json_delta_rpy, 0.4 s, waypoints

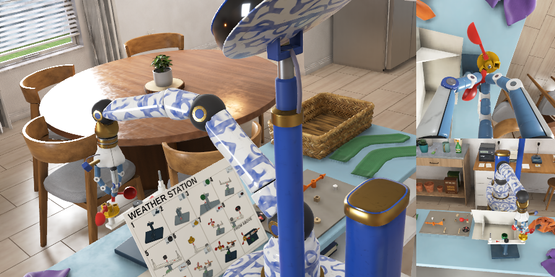R 623 140 253, 3 9 -100, 95 -31 0, 6, tips 0 -16 146, 8 3 146, -7 4 147. Base. Camera -594 828 1048, 67 -60 -43, -70 -71 -10

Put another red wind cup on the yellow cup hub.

{"arm": {"position": {"x": 2.1, "y": -1.4, "z": -10.1}, "rotation": {"roll": 0.3, "pitch": 0.3, "yaw": 2.0}, "grip": 0.00, "thumb": {"thumb_x": 0.0, "thumb_y": 10.4, "thumb_z": -4.6}, "index": {"index_x": -3.3, "index_y": -4.8, "index_z": -2.8}, "middle": {"middle_x": 6.1, "middle_y": -8.0, "middle_z": -4.8}}, "base": {"forward": 0.0, "left": -0.1, "turn_left": 0.0}}
